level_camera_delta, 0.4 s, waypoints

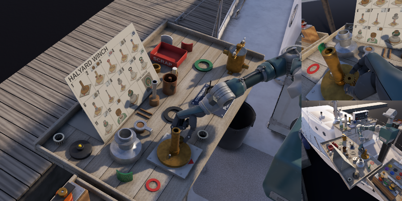R 120 1032 833, -25 74 -62, -93 -1 37, 15, tips 15 26 124, 15 67 125, 6 45 63, -10 43 56, -22 42 50. Base. Camera 1094, 1 71 71, 100 -1 0

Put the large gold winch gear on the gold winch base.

R498506500500500500485t501515496i502486496m500500500r500500500l500500500
